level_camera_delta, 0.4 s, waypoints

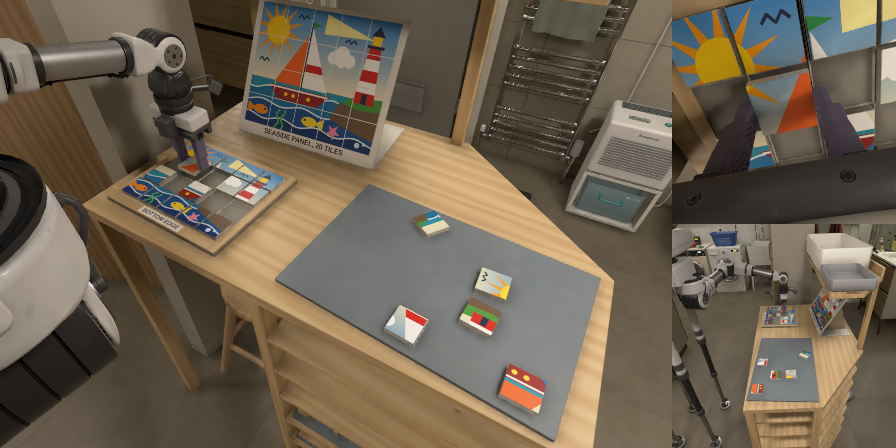R -300 498 710, 0 100 0, 84 0 -54, 47. Base. Camera 539, 0 69 72, 100 1 0

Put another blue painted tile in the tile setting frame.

R500507500500500500495
